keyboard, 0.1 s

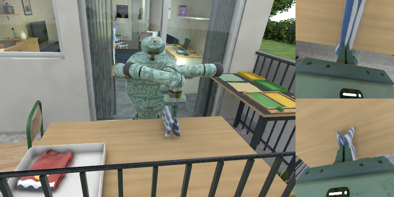R 170 518 883, 6 100 2, -100 6 -4, 3. L 161 519 1033, 8 100 -2, -100 8 -4, 3. Base. Camera 1461, 2 43 90, 100 -4 0

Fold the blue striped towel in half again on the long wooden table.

R> x3 L> x3
